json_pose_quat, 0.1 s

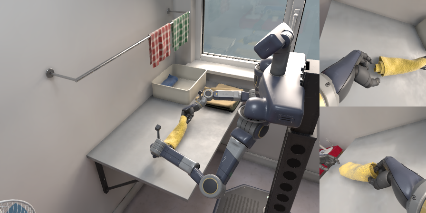R 500 -113 805, -14 86 -50, 99 8 -14, 0, tips 17 38 123, 16 58 124, 6 45 63, -10 43 56, -22 42 51. L 517 167 826, -26 -76 -60, -91 -1 41, 35, tips 14 -12 124, 15 -81 125, 6 -43 74, -10 -40 66, -21 -39 60. Base. Camera 30 1098 1808, 39 -73 -56, -90 -43 -7
{"right": {"position": [0.500, -0.113, 0.805], "rotation": [0.406, -0.613, -0.611, -0.293], "gripper": 0.000, "thumb": [0.017, 0.038, 0.123], "index": [0.016, 0.058, 0.124], "middle": [0.006, 0.045, 0.063], "ring": [-0.010, 0.043, 0.056], "little": [-0.022, 0.042, 0.051]}, "left": {"position": [0.517, 0.167, 0.826], "rotation": [0.422, 0.695, -0.562, 0.155], "gripper": 0.035, "thumb": [0.014, -0.012, 0.124], "index": [0.015, -0.081, 0.125], "middle": [0.006, -0.043, 0.074], "ring": [-0.010, -0.040, 0.066], "little": [-0.021, -0.039, 0.060]}, "base": [0.000, 0.000, 0.000]}

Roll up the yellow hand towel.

{"right": {"position": [0.499, -0.113, 0.803], "rotation": [0.404, -0.618, -0.610, -0.288], "thumb": [0.017, 0.044, 0.121], "index": [0.017, 0.052, 0.122], "ring": [-0.011, 0.043, 0.056], "little": [-0.021, 0.041, 0.051]}, "left": {"rotation": [0.421, 0.695, -0.562, 0.155], "thumb": [0.015, -0.012, 0.124]}}
